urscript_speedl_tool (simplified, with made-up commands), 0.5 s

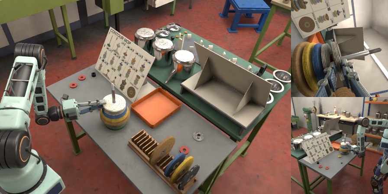R -185 889 812, 95 1 31, 1 -100 1, 16. Base. Camera 1046, 3 71 70, 100 -4 0

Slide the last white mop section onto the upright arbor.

speedl(in_tool([0.017, -0.004, -0.078, 0.08, -0.03, 0.11]), a=5)
rq_move(149)
set_base([0.000, 0.000, 0.000])
